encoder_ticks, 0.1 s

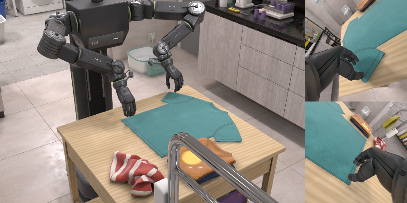R joints 98 31 -124 115 41 -63 105, 500 -88 872, 0 0 -100, 100 0 0, 33, tips 13 14 105, 18 60 105, 4 59 105, -10 60 102, -23 64 92. L joints 93 58 -125 136 27 -74 108, 411 210 863, 0 0 -100, -98 -20 0, 33, tips 13 -15 105, 18 -62 106, 4 -60 106, -10 -60 102, -23 -62 92. Torso joints 715. Base. Camera 1799 -792 1776, -73 46 -50, 54 84 -1
3163,2400,637,3357,2514,1331,3240,33,13,14,105,18,60,105,4,59,105,-10,60,102,-23,64,92,3101,2713,621,3601,2353,1205,3275,33,13,-15,105,18,-62,106,4,-60,106,-10,-60,102,-23,-62,92,715,0,0,2048

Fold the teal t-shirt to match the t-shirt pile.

3147,2410,617,3365,2478,1338,3260,27,13,19,105,18,58,105,4,59,105,-10,59,102,-23,61,92,3084,2704,618,3590,2338,1205,3290,27,13,-20,105,18,-60,106,4,-59,106,-10,-59,102,-23,-61,92,717,0,0,2048
